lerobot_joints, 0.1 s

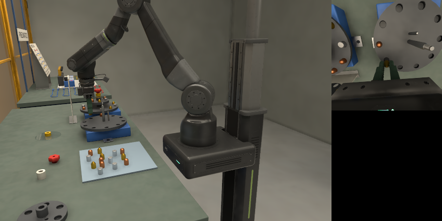R joints 36 41 81 0 58 -36, 447 -358 98, 0 0 -100, 0 100 0, 14. Torso joints 480. Base. Camera 503 847 417, -33 -90 -27, -94 34 -2
{"j1.pos": 35.6, "j2.pos": 41.1, "j3.pos": 81.4, "j4.pos": -0.1, "j5.pos": 57.6, "j6.pos": -35.6, "grip.pos": 13, "t1.pos": 479.9, "forward.pos": 0.0, "left.pos": 0.0, "turn_left.pos": 0.0}

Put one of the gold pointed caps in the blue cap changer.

{"j1.pos": 35.7, "j2.pos": 42.1, "j3.pos": 81.8, "j4.pos": -0.1, "j5.pos": 56.2, "j6.pos": -35.6, "grip.pos": 7, "t1.pos": 479.9, "forward.pos": 0.0, "left.pos": 0.0, "turn_left.pos": 0.0}
